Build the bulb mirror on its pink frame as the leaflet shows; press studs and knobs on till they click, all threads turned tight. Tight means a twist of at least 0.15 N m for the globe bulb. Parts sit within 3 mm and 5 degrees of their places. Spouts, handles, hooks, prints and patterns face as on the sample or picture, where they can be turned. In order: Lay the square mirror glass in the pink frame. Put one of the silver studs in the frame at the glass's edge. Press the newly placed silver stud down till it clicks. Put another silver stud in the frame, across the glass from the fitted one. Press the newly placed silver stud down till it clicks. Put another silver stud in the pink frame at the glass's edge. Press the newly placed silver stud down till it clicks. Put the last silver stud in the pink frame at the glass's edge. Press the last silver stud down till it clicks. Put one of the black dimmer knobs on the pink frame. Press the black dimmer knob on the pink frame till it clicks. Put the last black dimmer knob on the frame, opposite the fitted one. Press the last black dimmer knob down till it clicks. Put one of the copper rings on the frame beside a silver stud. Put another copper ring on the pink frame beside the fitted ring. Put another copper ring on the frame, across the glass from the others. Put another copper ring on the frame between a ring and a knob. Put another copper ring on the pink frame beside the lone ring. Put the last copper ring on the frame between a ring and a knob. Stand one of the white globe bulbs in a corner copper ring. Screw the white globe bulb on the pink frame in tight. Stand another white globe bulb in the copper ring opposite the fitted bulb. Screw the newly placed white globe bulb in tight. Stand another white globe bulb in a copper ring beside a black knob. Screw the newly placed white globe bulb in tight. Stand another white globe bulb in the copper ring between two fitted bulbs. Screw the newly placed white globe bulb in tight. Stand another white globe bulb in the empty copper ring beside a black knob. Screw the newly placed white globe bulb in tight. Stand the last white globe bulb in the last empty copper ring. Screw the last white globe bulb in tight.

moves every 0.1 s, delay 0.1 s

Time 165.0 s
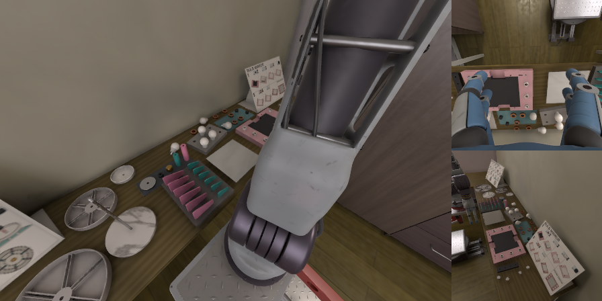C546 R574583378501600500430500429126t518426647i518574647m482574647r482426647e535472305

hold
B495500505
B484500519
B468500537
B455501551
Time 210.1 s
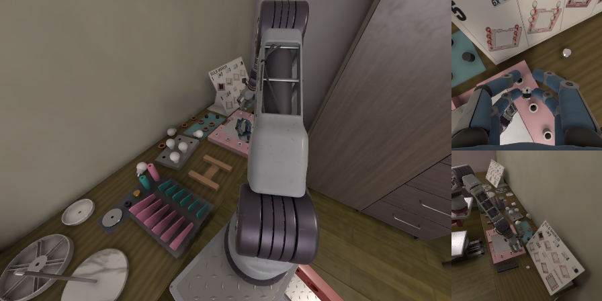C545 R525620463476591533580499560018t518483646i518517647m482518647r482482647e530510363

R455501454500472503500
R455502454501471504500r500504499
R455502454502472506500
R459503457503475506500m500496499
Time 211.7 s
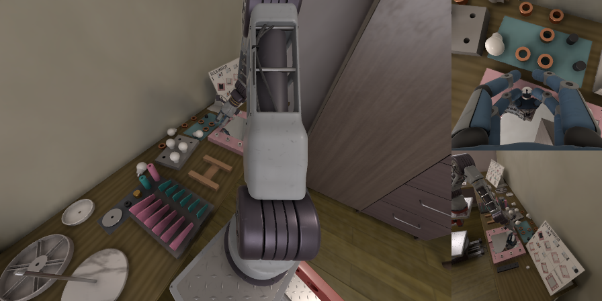C545 R492625429450586511522500598018t518483646i518517647m482518647r482482647e522502357

R501508501
R501509500
R500508500
R500505500
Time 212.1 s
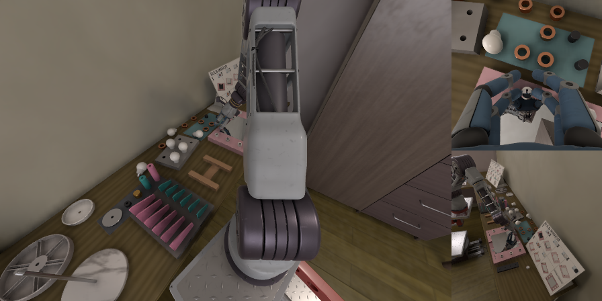C545 R492628429450586511522500598018t518483646i518517647m482518647r482482647e522504359

Rr500507498
Rm500494498
hold
Rt500498500i500502500m500496498r500505498
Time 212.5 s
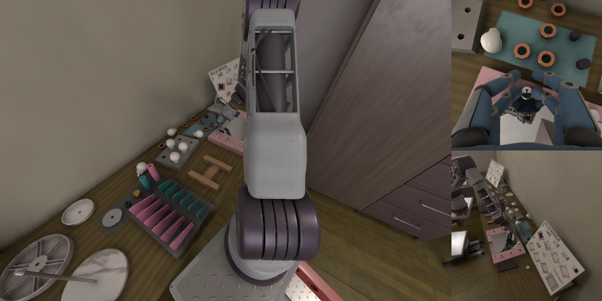C545 R492629429450586511522500598018t518483646i518517647m482517647r482482647e522504359

Rt500495500i500505500m500500498r500501498
Rt500495500i500505500m500501498r500500498
Rt500496500i500504500m500502498r500499498
Rm500502499r500499499
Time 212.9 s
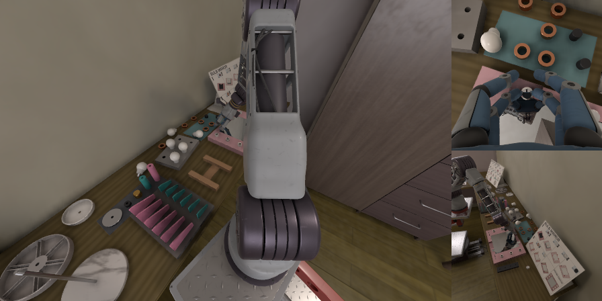C545 R492629429450586511522500598026t518479647i518521647m482519645r482481646e522504359

Rm500502500r500498500
Rm500503501r500497501
Rm500503502
R500498500r500498501
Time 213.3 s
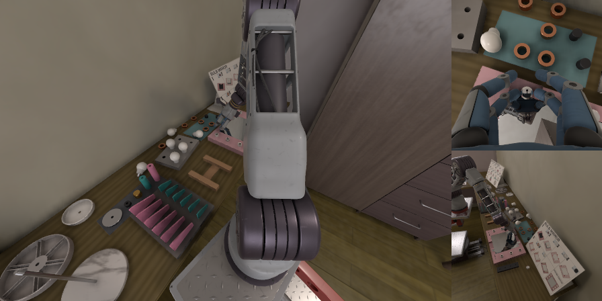C545 R492629429450586511522500598029t518477647i518522647m482521645r482479645e522504359

R500493501m500501501
R500488502r500499501
R501488507
R502491511
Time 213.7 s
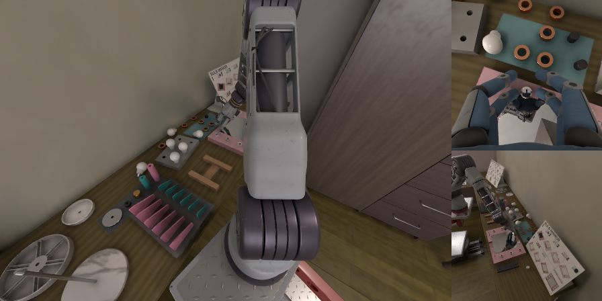C545 R492625429450586511522500598029t518477647i518522647m482523647r482478646e522502357

R503496511
R502500510
R501505506
R500507502
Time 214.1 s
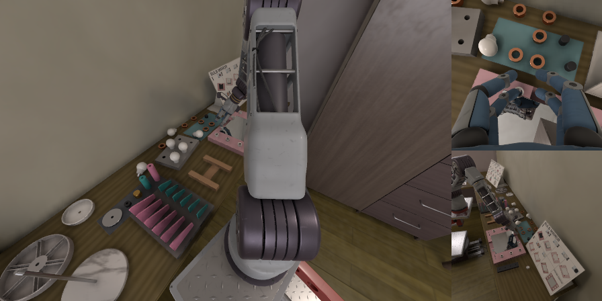C545 R493625434450586511522501598029t518477647i518522647m482523647r482477647e523504359

R500509500
R499509500
R499511499
R499513499
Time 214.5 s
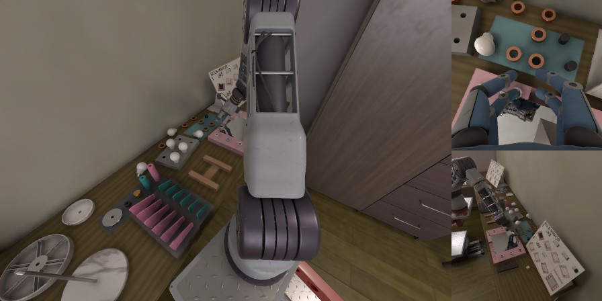C545 R493626434449586511522501597029t518477647i518522647m482523647r482478645e523506360

R499513500
Rr500499503
Rr500499504
hold
